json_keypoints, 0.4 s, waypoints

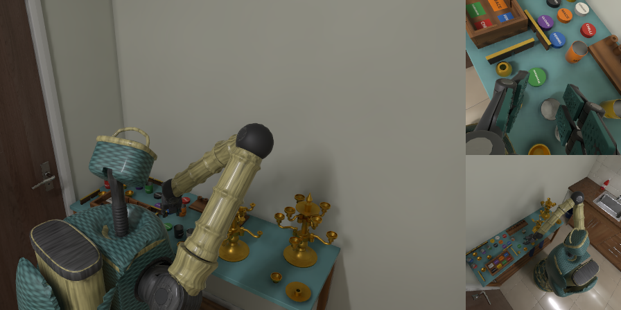R 440 239 155, 31 47 -82, 84 -55 0, 47. Camera -463 -869 1174, 68 57 -46, 66 -75 4
{"arm": {"points": [402.7, 182.0, 253.8, 412.2, 257.2, 154.8, 468.4, 220.2, 155.0]}}

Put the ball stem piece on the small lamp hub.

{"arm": {"points": [412.6, 196.6, 204.0, 378.6, 276.7, 114.7, 445.9, 276.3, 114.1]}}
